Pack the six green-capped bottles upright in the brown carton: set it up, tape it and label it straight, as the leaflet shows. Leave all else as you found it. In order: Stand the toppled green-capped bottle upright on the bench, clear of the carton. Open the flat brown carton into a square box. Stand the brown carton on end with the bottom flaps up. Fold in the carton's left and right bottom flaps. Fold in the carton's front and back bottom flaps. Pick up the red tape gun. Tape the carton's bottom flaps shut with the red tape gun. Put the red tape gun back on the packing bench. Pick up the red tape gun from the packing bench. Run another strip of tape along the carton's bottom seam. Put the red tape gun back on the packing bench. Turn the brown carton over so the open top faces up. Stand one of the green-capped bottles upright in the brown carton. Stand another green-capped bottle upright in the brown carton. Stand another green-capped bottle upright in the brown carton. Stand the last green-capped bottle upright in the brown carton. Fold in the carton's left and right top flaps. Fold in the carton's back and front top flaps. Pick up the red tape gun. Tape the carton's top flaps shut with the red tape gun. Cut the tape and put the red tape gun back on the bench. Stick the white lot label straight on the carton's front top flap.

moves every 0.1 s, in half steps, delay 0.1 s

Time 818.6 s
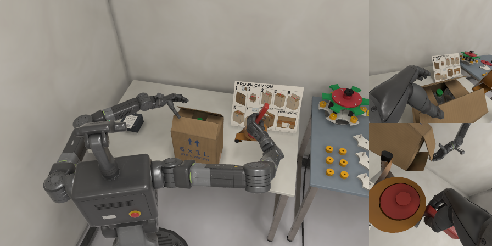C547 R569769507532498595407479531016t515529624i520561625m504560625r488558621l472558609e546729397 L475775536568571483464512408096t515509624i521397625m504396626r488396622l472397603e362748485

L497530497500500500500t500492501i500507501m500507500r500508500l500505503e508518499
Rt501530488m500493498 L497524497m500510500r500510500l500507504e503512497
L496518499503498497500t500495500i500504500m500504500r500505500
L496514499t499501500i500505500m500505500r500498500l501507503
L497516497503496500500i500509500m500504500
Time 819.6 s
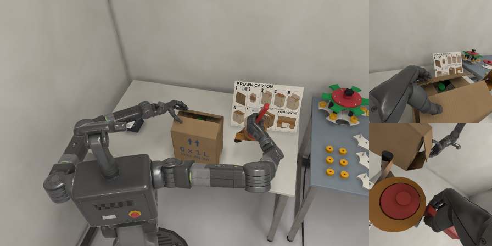C547 R569769506532498595407479530016t515529624i520561625m504560626r488558620l472558609e546729397 L475785536570570487466516407077t516499625i521408626m504406626r488401622l474405607e362755484

L497522500m500501500
L499522502501498498500t499494500i500502500m500502500l498498499
L499524502i500502500l498508503
L497524500500496500500t498495500i500502500m500502500
L497526500t498495500i500503500m500502500r499501500l499509504
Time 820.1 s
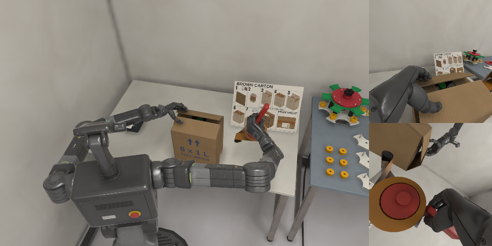C547 R569769506532498595407479530016t515529624i520561625m504560626r488558620l472558609e546729397 L475789536571570489468519407068t518493625i521411626m504409626r489402621l474405606e362758484

L500528500t497495500m500503500r499501500
R499496502 L500530500t497495500i500503500r499501500
L500530500t497494500i500503500m500503500r499502500l497500500
L500526500t497493499i500504499m500503499l497501501
L502522501t497492499i500504499m500504499
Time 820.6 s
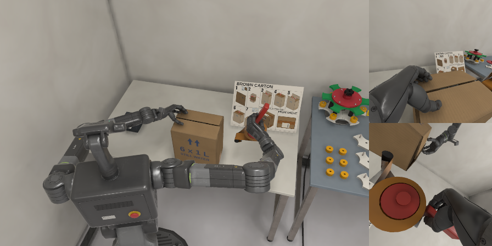C547 R569769506531498595407479530016t515529624i520561625m504560626r488558620l472558609e546729398 L475792536571570491469519407060t519489625i521415626m504412626r489403621l475409608e362760484

Lt497490499i500505500m500505500r499503501
Lt496489499i500506500m500506500l498502501
Lt496491499r499503501
Lt496497500i500502500m500502500
Lt495502500i500499500r499502500l498500500
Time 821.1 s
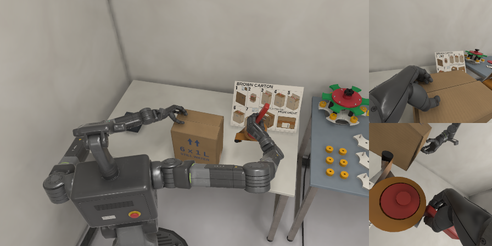C547 R569769506532498595407479530016t515529624i520561625m504560626r488558620l472558609e546729398 L475793536571570491470519407042t520479624i521423625m504420625r489403621l475410609e362761483

R497498503 Lt495505500i500497500m500498500r499501500
R495510503504502511500 Lt495507500i500496500
R490526505508504525500 Lt495507501r499501500
R488534508511504533500 L498514499t495508501
R487536510511504533500 Li500498500r499501501
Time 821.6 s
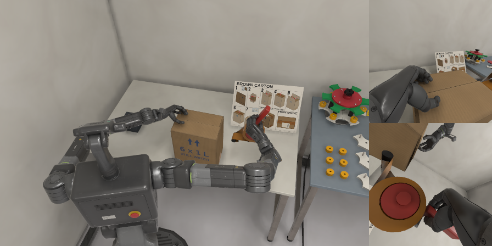C547 R568773507533499594411467531016t515529624i520561625m504560626r488558621l472558609e547731399 L475793536571570491470519407047t520480624i521419625m504418625r489404621l475411609e362761483

R478536510509504526500 Lm500499500
R470536511506504518500 Lt495507500
R470528511504502517500 Lt495507500
R475518511506500518500 Lr498500500
R484508507508500522500
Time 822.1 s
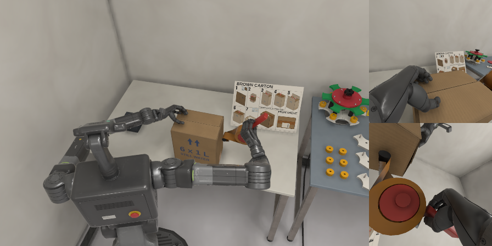C547 R563782509536499593421447530016t514529624i520561625m504560626r488559621l472558609e549738405 L475793537571569491470519407050t520482624i521417625m504417625r489404622l475411609e362762483

R489500504509500526500 Lt496507500
R492496504510500529500t503531488m501493497l501498499
R492494504510500529500
R492496504510500529500t506533487i500489495
R492494504510500529500i500491496m500496498l500497499
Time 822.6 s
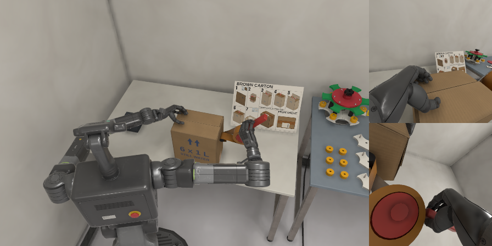C547 R561783510537500593436428525017t510526625i520556624m505558625r488560621l472560609e550741409 L475793536571570491470519407051t519483624i521417625m504417625r489404621l475411609e362762483

R492486504506498521500t509535487i500493497
R493474502t511536486i500495498m499497499l499496499 Lr499501500
R493468502t513537487i500496499
R493468502502500501500l498495499
R493466502t514537486i499496499
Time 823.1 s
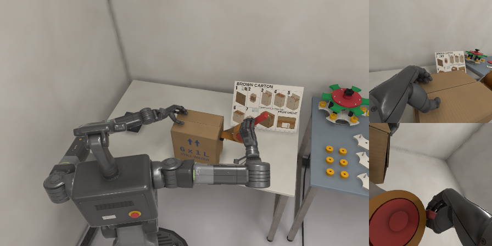C547 R561779510536501593443421523017t509524624i521554623m504558625r488561621l473562610e549740408 L475793537571570491470519407051t519483624i521417625m504417625r489404621l475411609e362762483

R493466502500498503500t514537486l498495499
R493466502500498503500t515537486
R493468502l497495499
R493478502t516537485m500497499
Ri500496498
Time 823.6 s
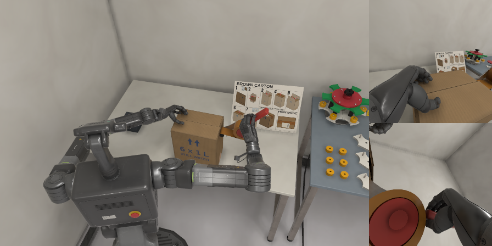C547 R561771509537501593442422523017t510524625i521554624m504558625r488561621l472562610e549738403 L475793536571570491470519407051t519483624i521417625m504417625r489404621l475411609e362761483

Rt517538485l497495499
hold
R495494503500498503500t517538485i500497499l496495499
R492488504495498490500t517538485
R492480504491500477500t518538485 Lt496506501
R492476504489500470500
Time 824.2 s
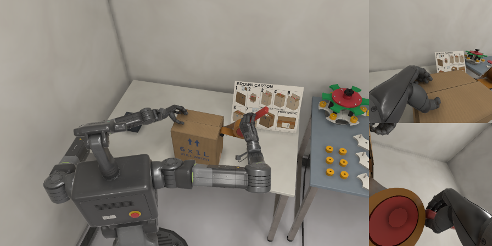C547 R560770510536501593437426525017t512525625i521555624m504558625r488560621l472561609e548737401 L475793537571570491470519407051t519483624i521417625m504417625r489404621l475411609e362761483

R492474504489498467500i499494498l496498500
R485470506489498467500i499492497r500494497
R474466509489500467500t510535485i499490496m501495498l498499500
R463462513487500468500t508533486i499488496l500499500
R456460515489500467500t507533486i499488495r500496498l504499500
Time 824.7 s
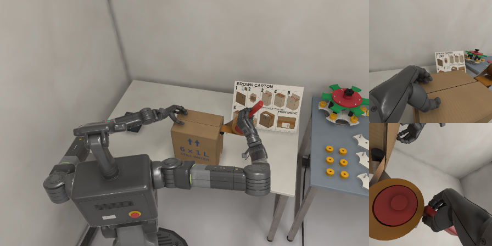C547 R557763511536499593417453531016t519528624i521560625m504560625r488559620l468558609e546731396 L475793536571570491470519407051t519483624i521417625m504417625r489404621l475411609e362761483

R452460517489500467500
R449460517487500466500
R452460517487500466500t505532486m500494498
R452460517489498467500
R450466518489498467500
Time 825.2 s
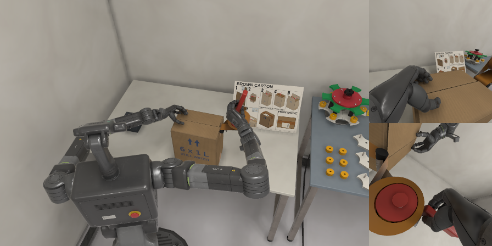C547 R545753515536498593407486535016t520529624i521561625m505560625r487558620l472558609e543725391 L475793536571570491470519407051t519483624i521417625m504417625r489404621l475410609e362761483

R449474517489500467500t503531487i499485495l500499500
R448486519487500466500
R445496519488498464500t501530487m500493497
R444502520488498464500
R444502520489500467500
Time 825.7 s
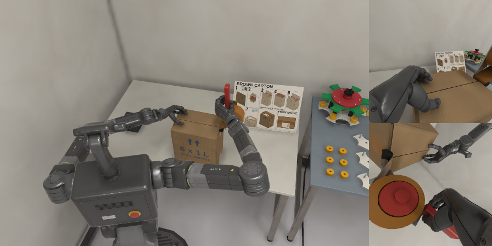C547 R531749519534496594408521534016t520530624i521562625m504560626r487558620l472557609e543722392 L475793536571570491470519407052t519485624i521417625m504417625r489404621l475410609e362762483

R442502522489500467500t500529488i499484494
R441504521487500466500
R444504520487500466500
R445504519489500467500t499529488
R448504519491500474500
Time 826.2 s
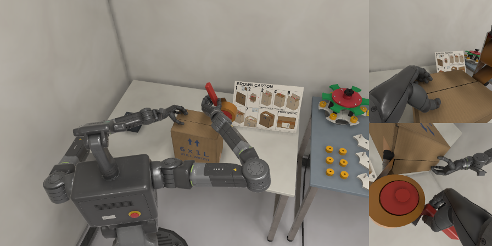C547 R517750524533496594420552530016t520531624i521562625m504560626r487558620l472557609e547729400 L475793536571570491470519407052t519485624i521417625m504417625r489404621l475410609e362762483

R452504517494498482500
R464504512500498503500t498529488i500483494m500492497
R475504508508500525500
R479504506511502533500
R475504508510500532500t500531487i499487495m501493497r501496499l501498499
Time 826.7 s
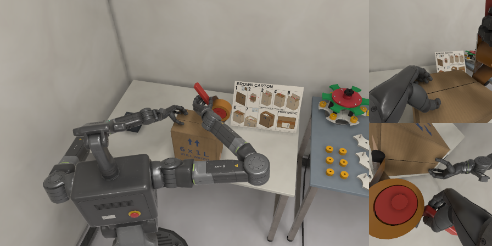C547 R508752527533495594420553530016t517528624i522559625m504560625r487560620l472559610e549734409 L475794536571570491470519407053t519485624i521417625m504417625r489404621l475411609e362762483

R464502512506500521500i499490496
R453502515502500510500
R445502519t504534487i499493497m500495498l502494498
R446502520
R448500519t505534487
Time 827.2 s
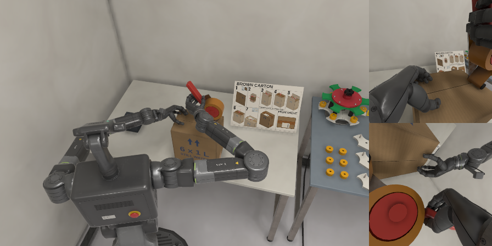C547 R497752531533495594415542532017t513526624i521557624m505560625r488561621l472562610e550741417 L475794536571569491469519407053t519485624i521417625m504417625r489404621l475411609e362762483

R449500517l501495498
R466500513
Rl501495499
Rt506534487l501496499
hold
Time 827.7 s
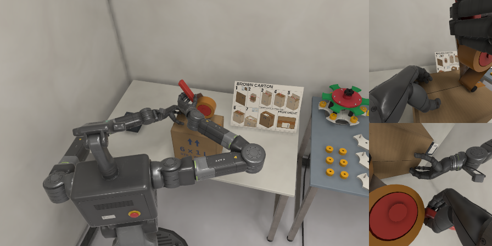C547 R489752534533495594415542532017t513527624i521557624m504560625r488561621l472562610e549744429 L475794536571569491469519407053t519485624i521417625m504417625r489404621l475411609e362762483

Rl501495499 L494506498
R496502502 L467484501e468478504
R492502504 L432456506
R487502502 L411430509i500499500r499512500l498502500
R486500504t507534487i499493498 L410422508t499501500l499504500
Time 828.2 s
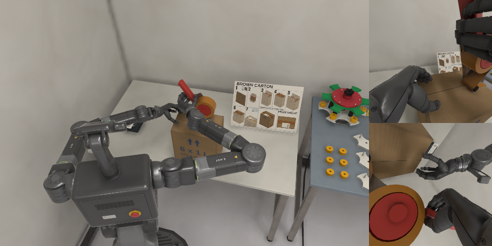C547 R488753534533496594415542532017t513526624i521557624m504560625r488561621l472562610e549745430 L466788537571570491470518406056t516489625i521417625m504417625r488405621l473411609e356758484

R483498504t507534486 L421420510500502503500r500509500l500504500
R476498506 L433416514503502505500l499499499e450438494
R465500510 L445408516508500509500
R456502515t507534486 L451404521509500511500l499496498
R449502517r501494498 L452402523511500512500l499496498
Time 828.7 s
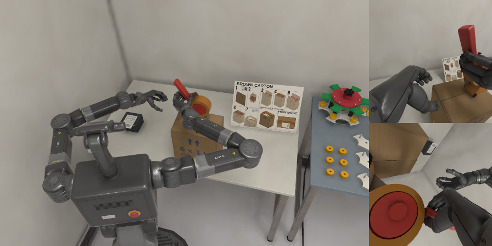C547 R482752536533495594415542532017t514527624i521558625m504560625r488561621l472562610e547747436 L448766541568573493469520407057t515489625i521417625m504417625r488416621l473418611e339743483

R446500517 L450400526511498512500
R445500516 L451400524512498513500e491444489
R445500516 L454404524511500512500e495446488
R446500515 L454400524512500510500e503446490
R447502516t507534486l501494499e464510558 L454404524512498510500
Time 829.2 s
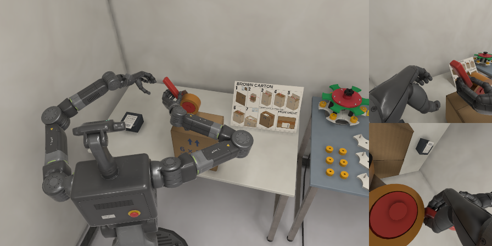C547 R468752541533495594415542532017t514527624i521558625m504560625r488561621l472562610e541751453 L435741548559581501467526409057t515489625i521417625m504417625r488416621l474418611e336729481

R447502516t508534486 L452400523514498512500
R447500516 L456404521511498512500
R446504515 L470438514506500508500
R447502516l501494498 L489476504503500503500
R454502514497500497500
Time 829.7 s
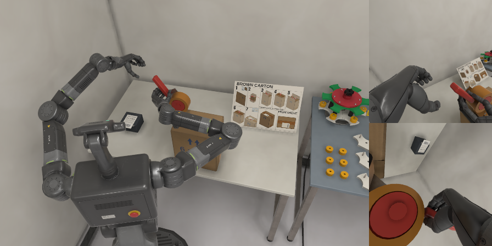C547 R454752545533495594415542532017t514527624i521558625m504560625r488561621l472562610e531754468 L425720554552585509465530411057t515489625i521417625m504417625r488416621l474418611e339718478

R464502512495500488500
R478502505492500478500
R486500501489500470500
R489502501486500467500m500494498l501496499
R485506503487500466500t504532487i499489496m500493497
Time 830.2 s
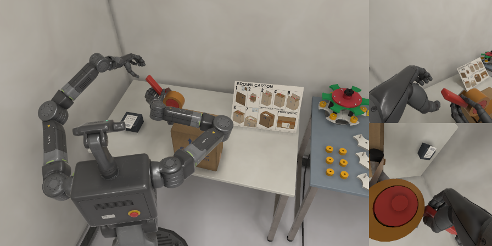C547 R448753548532496595425560528016t518529624i521560625m504560625r488560620l472559609e522752477 L425720554552585509465531411057t515489625i521417625m504417625r488416621l474418611e338718478

R471516507487500466500i499487495m500492497
R457526511490500465500
R452532514490500465500t501529488i500485494
R452534514488500464500
R451532511488500464500
